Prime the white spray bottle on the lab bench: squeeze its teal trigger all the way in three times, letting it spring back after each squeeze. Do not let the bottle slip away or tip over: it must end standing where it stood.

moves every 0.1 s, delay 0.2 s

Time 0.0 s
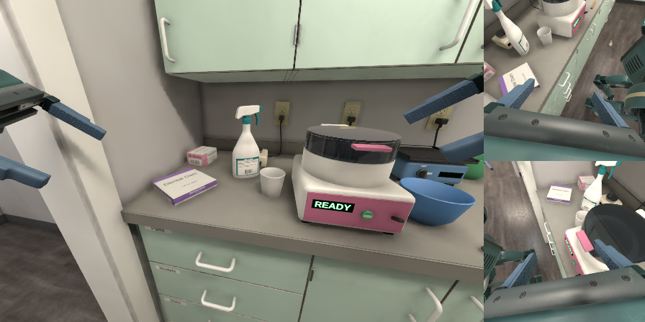C522 R564514304439566543539477589110e629537245 L439523305569568525509526404110e370545258

hold
Re501496495
Re503492488
Re503486483
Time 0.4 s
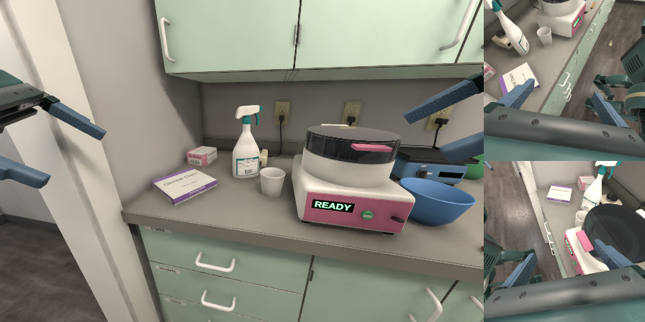C522 R564514304439566543539477589110e629537245 L439523305569568525509526404110e370545258

Re503485481
Re502486482
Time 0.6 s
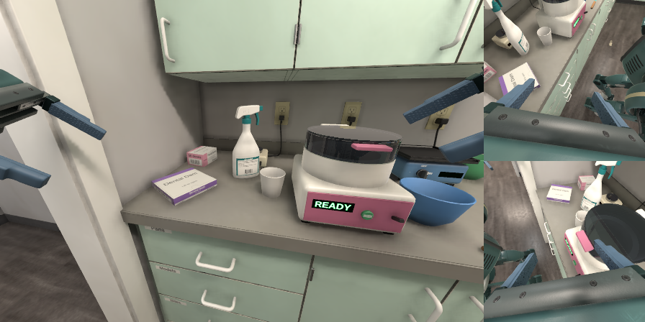C522 R564514304439566543539477589110e629535243 L439523305569568525509526404110e370545258

Re501487484
R499500500e500487485
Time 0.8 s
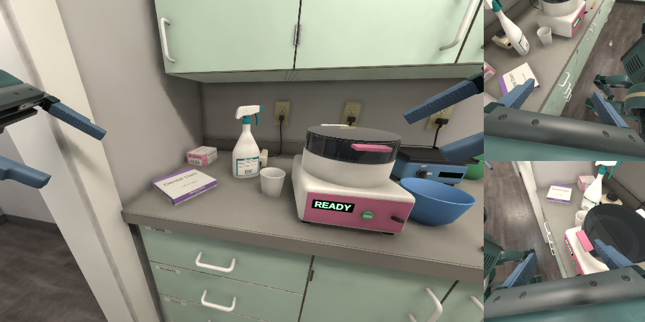C522 R564514304439566544539477589110e630532239 L439523305569568525509526404110e370545258

Re499487486
Re499488486
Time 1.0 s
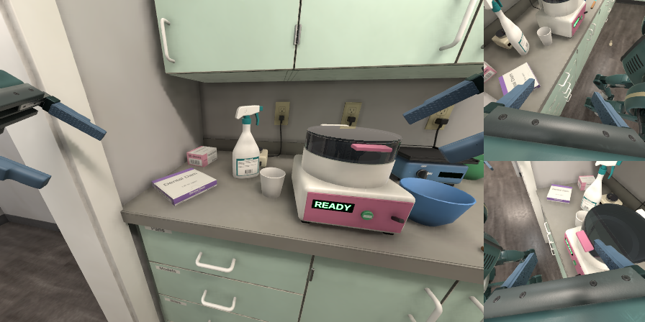C522 R564514304439566544539477589110e630529236 L439523305569568525509526404110e370545258

Re498487487
Re498487487
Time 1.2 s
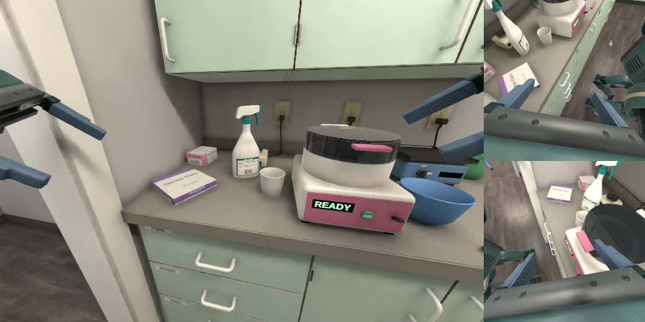C522 R564514304439566544539477589110e630526233 L439523305569568525509526404110e370545258

Re497488488
Re497488487
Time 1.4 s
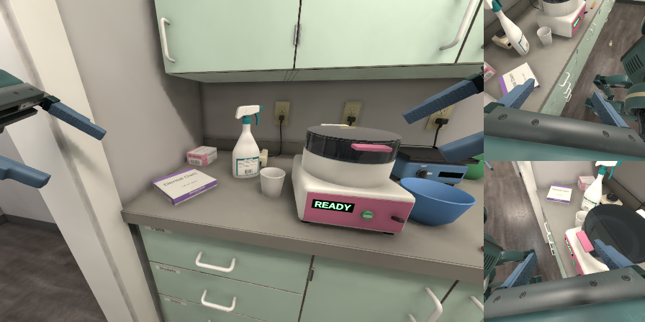C522 R564514304439566544539477589110e630524230 L439523305569568525509526404110e370545259

Re496487488
Re495486488
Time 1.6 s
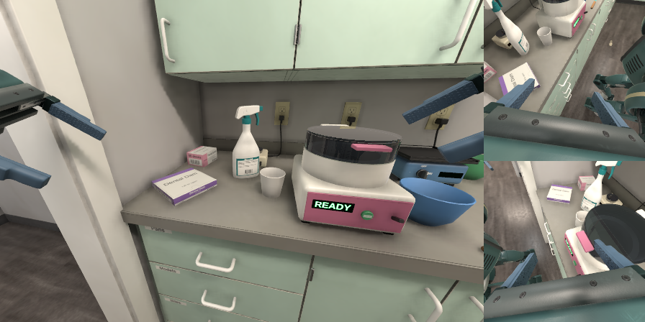C522 R564514304439566544539477589110e629520226 L439523305569568525509526404110e370545258

Re495487489
hold
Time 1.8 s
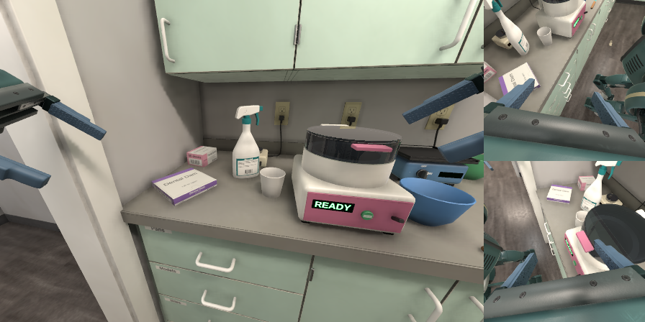C522 R564514304439566544539477589110e628519225 L439523305569568525509526404110e370545259

hold
hold
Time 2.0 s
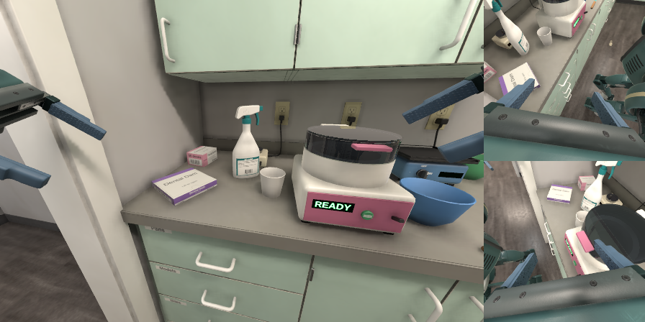C522 R564514304439566544539477589110e627516222 L439523305569568525509526404110e370545259

hold
R490497509499503503500
R478494519498507506500e494491515
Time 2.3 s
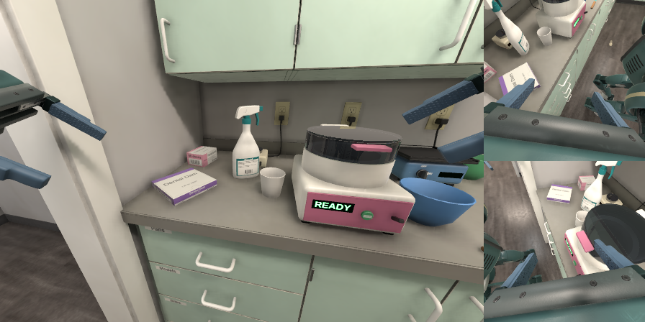C522 R564514304439566544539477589110e627516222 L439523305569568525509526404110e370545258

R467492530498511508500e488483521
R463490537498514510500
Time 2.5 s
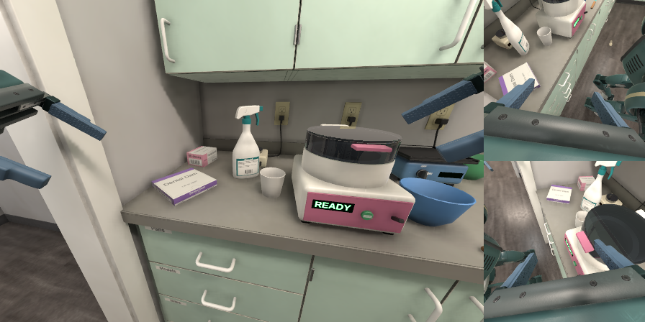C522 R563514305439565544541478589110e627515223 L439523305569568525509526404110e370545259

R461490541498516511500
R461492542497516512500
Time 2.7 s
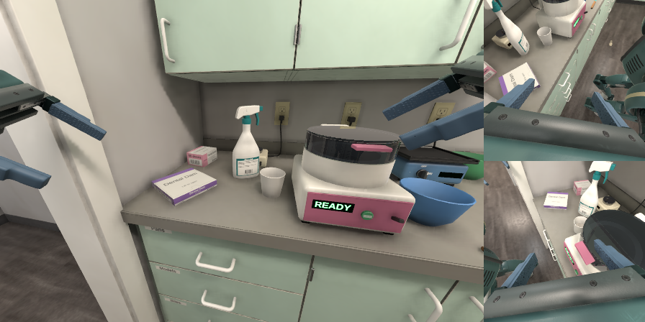C522 R556512311439563548548482586110e625512227 L439523305569568525509526404110e370545258

R463494544497515512500
R466496545498515512500e469475524
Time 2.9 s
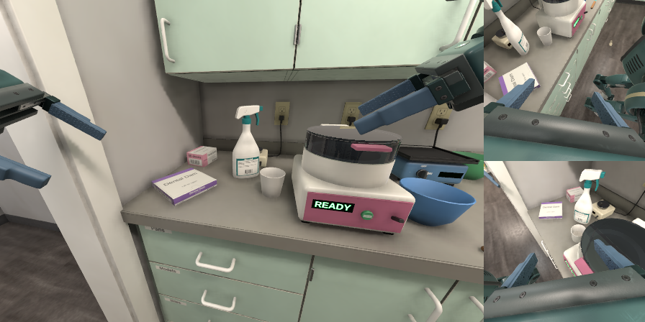C522 R548510319440559554559488580110e620506232 L439523305569568525509526404110e370545259

R467498547498516512500
R468499547498516512500
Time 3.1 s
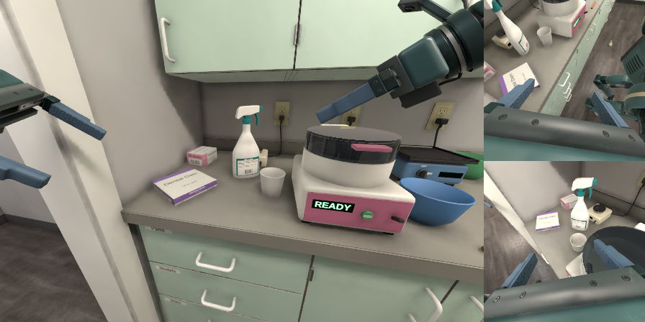C522 R539509331441555560570497571110e611499240 L439523305569568525509526404110e370545259

R470501549498516512500
R472503550498516512500
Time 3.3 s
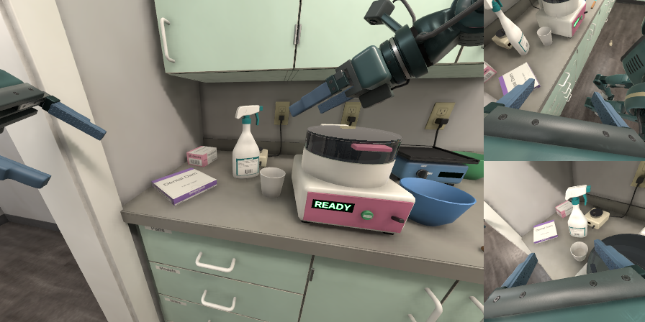C522 R534509338444552564576502565110e607496243 L439523305569568525509526404110e370545259

R474504551497516512500
R476506552497515511500
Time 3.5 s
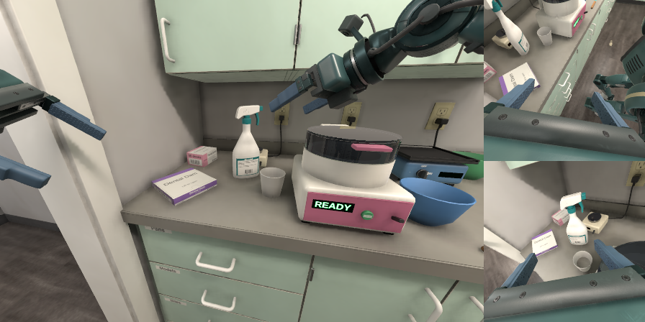C522 R527509348447549569582510556110e599492249 L439523305569568525509526404110e370545258

R479507550498515510500
R482508546499514510500
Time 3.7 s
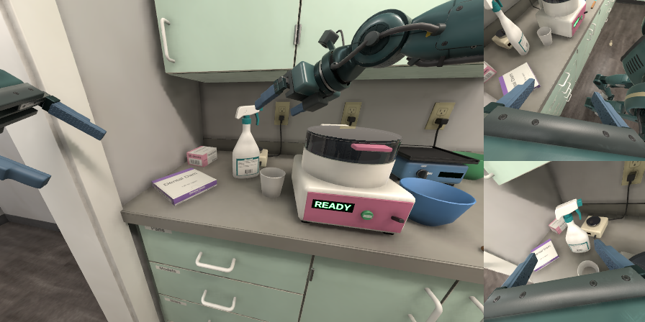C522 R521510358451546574587518546110e590490255 L439523305569568525509526404110e370545259

R486506536499511508500
R491505527499508506500
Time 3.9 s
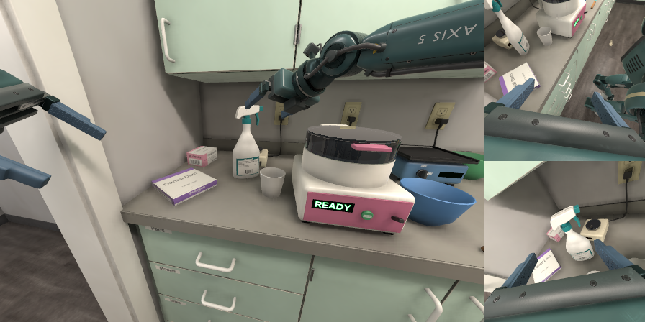C522 R517511369456544578590525537110e580490261 L439523305569568525509526404110e370545258

R496502515
hold
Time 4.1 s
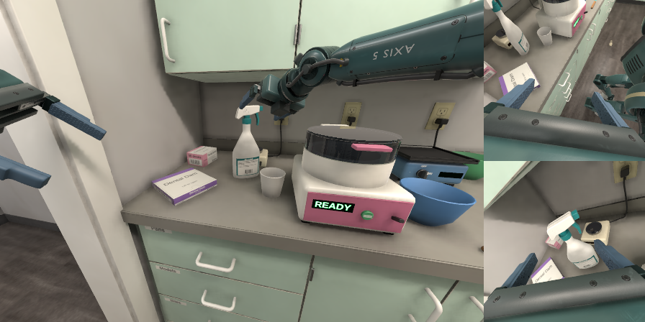C522 R513513377459542581591531529110e572491266 L439523305569568525509526404110e370545258

hold
hold
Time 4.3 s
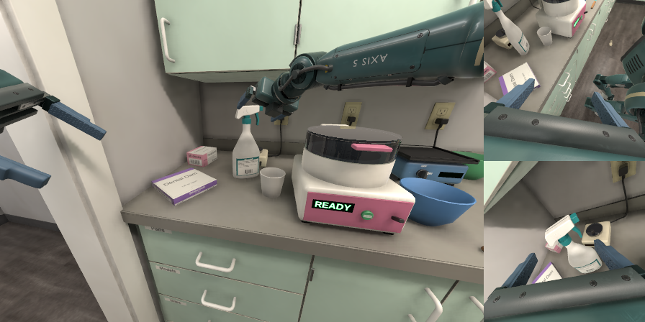C522 R512514380461542582591533526110e569493268 L439523305569568525509526404110e370545258

hold
hold
R500500500
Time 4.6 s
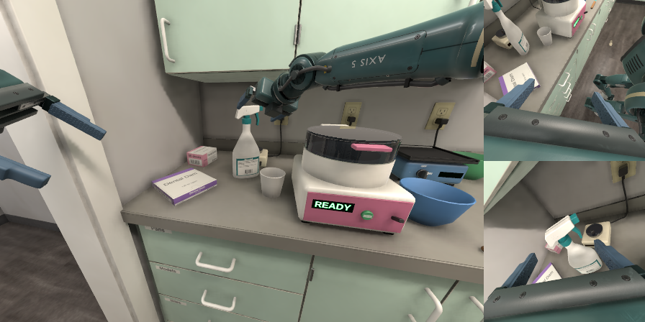C522 R512513381461541582591533526110e568493268 L439523305569568525509526404110e370545258

R498504503
R495512508500498500500
R492517513500497500500
R491517516500497500500
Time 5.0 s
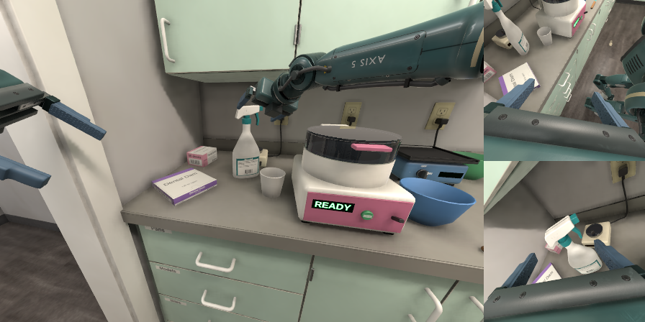C522 R512514381461541582591533526110e568493269 L439523305569568525509526404110e370545259

R490514518500497500497
R489513521
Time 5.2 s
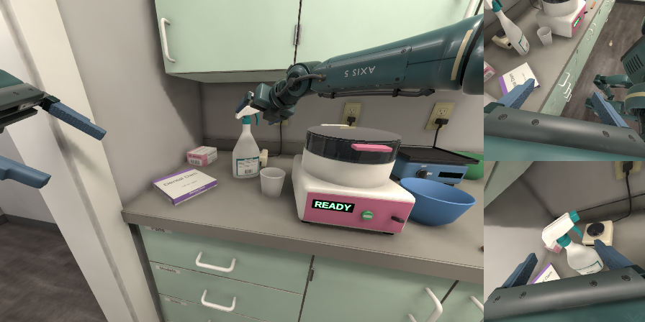C522 R511517383460542581590533528110e568496272 L439523305569568525509526404110e370545258

R489512522500500500492
R489510518
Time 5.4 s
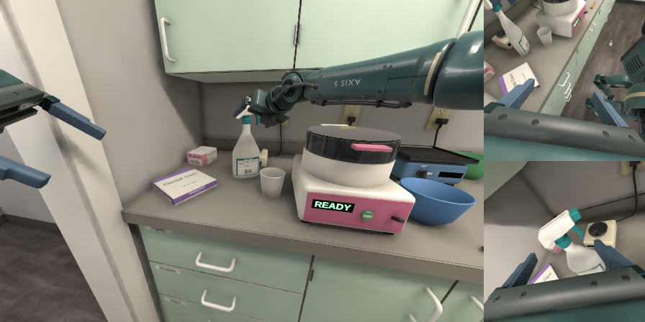C522 R508520387458542581590533530107e566500276 L439523305569568525509526404110e370545259

R492506513500500501495
R496504510
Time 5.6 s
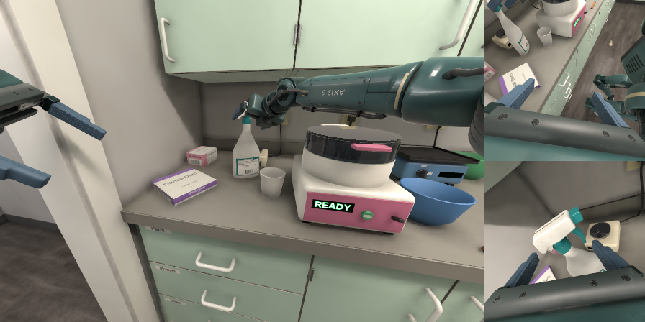C522 R506523392458542580589533530099e563505280 L439523305569568525509526404110e370545258

R498502506
hold
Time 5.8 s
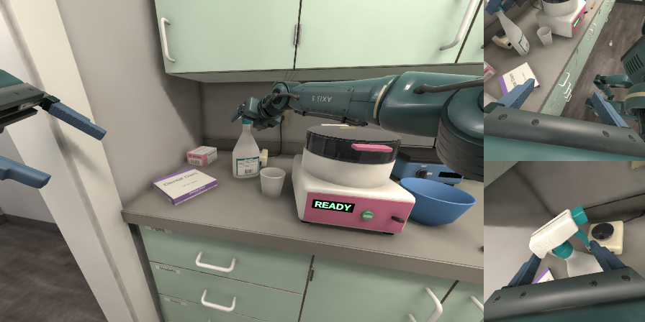C522 R504525395458542580589533530094e560509283 L439523305569568525509526404110e370545259

R500500500
hold
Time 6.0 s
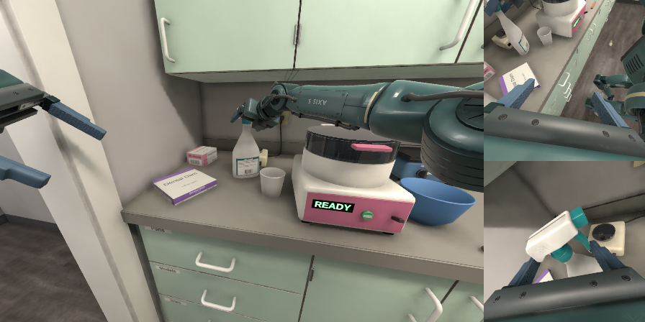C522 R504525396457542580589534530094e559511284 L439523305569568525509526404110e370545258

hold
R497500499500500502469
R494499498499500504500
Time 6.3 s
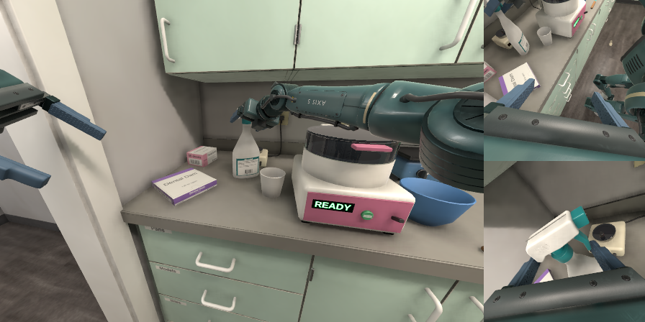C522 R504525396457542580589534530094e558511284 L439523305569568525509526404110e370545258

hold
hold
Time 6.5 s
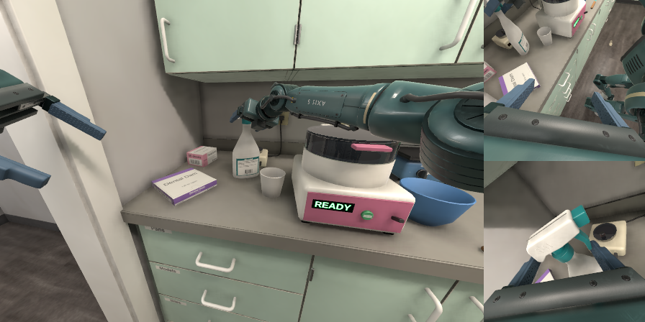C522 R503525396457541580589535530090e559511284 L439523305569568525509526404110e370545258

R500500500
hold
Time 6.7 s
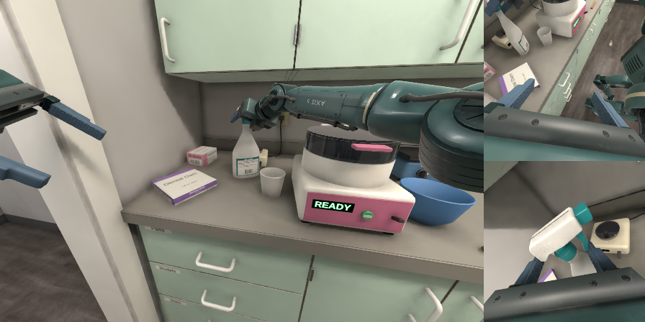C522 R502525395456541580588538529076e558511284 L439523305569568525509526404110e370545258

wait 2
R504501501501500497519
R507501502502500495500
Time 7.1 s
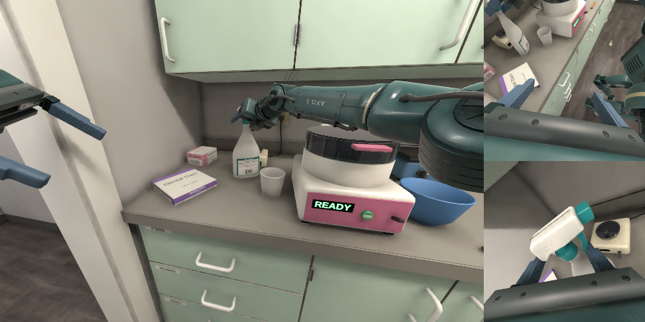C522 R502525396456541580588538530075e558511284 L439523305569568525509526404110e370545258

hold
R500500500
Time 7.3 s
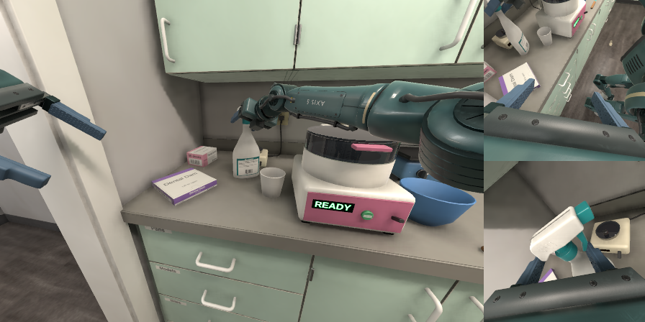C522 R503525396456541580588536530083e559511284 L439523305569568525509526404110e370545259

hold
hold
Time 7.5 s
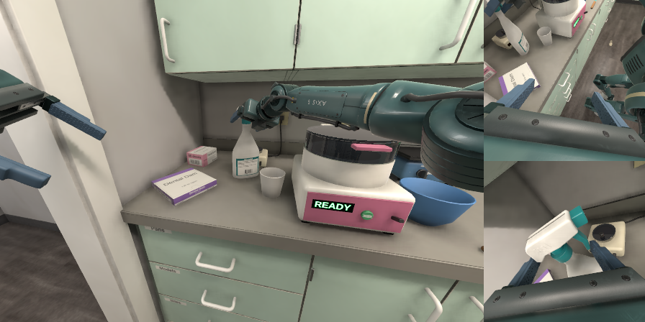C522 R504525396457541580589534530094e559510284 L439523305569568525509526404110e370545258

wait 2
R497500499499500502469
R494500498498500504500
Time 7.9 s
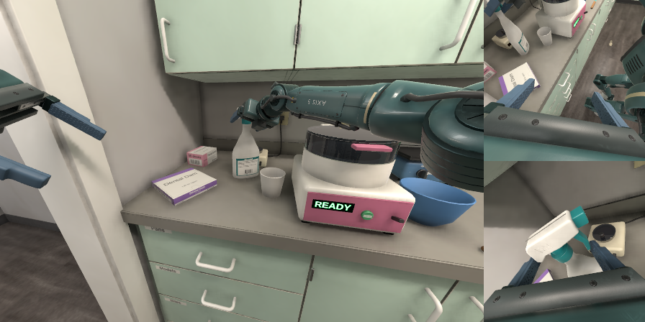C522 R504525396457541580589533530094e559510284 L439523305569568525509526404110e370545258

hold
hold
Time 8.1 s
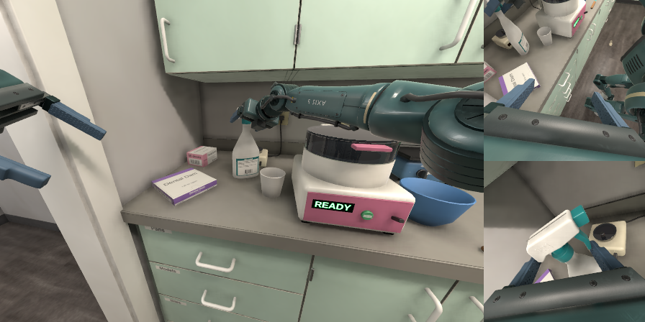C522 R503525396457541580589535530089e559510284 L439523305569568525509526404110e370545258

hold
R501500501
